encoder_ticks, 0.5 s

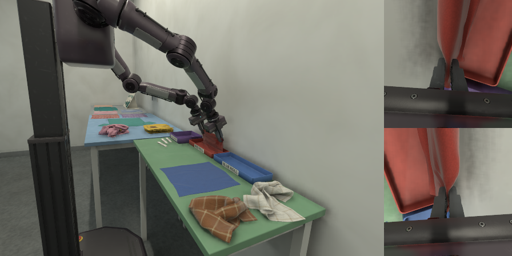R joints 66 7 -104 43 -40 -19 33, 661 -75 88, 44 0 -90, 90 0 44, 4. L joints 34 8 -34 53 -18 -53 -43, 663 120 89, 44 0 -90, -90 1 -44, 9. Torso joints 871. Base. Camera 60 -936 365, 43 88 -21, 90 -43 3
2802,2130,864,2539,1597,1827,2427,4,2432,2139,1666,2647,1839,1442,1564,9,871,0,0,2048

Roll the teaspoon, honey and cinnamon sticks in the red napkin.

2780,2108,860,2495,1611,1839,2412,3,2431,2132,1658,2615,1848,1466,1561,9,871,0,0,2048
